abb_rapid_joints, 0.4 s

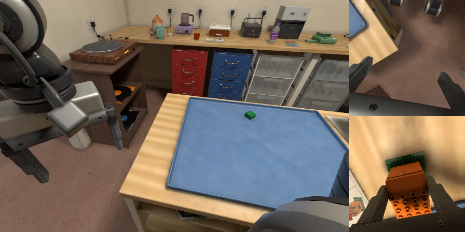R joints 74 126 -102 43 -65 81 54, -106 -758 887, 0 0 -100, -64 77 0, 62. L joints 98 13 -76 105 -78 103 -86, 342 -9 997, 0 0 -100, 0 100 0, 110. Torso joints 340. Base. Camera 112 -47 1224, 65 -43 -62, -55 -84 0
T_ROB_R: MoveAbsJ [73.8,126.4,-101.8,43.0,-64.7,80.8,54.0], vmax, fine, tool0;
T_ROB_R: g_MoveTo 62.3;
T_ROB_L: MoveAbsJ [98.0,13.3,-76.4,104.8,-78.3,102.7,-86.3], vmax, fine, tool0;
T_ROB_L: g_MoveTo 110.0;
Set_torso [339.5];
Set_base [0.0,0.0,0.0];

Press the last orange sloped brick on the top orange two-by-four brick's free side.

T_ROB_R: MoveAbsJ [76.7,125.5,-105.2,42.7,-64.8,79.0,54.1], vmax, fine, tool0;
T_ROB_R: g_MoveTo 52.4;
T_ROB_L: MoveAbsJ [98.1,12.7,-76.5,104.4,-78.3,102.8,-86.1], vmax, fine, tool0;
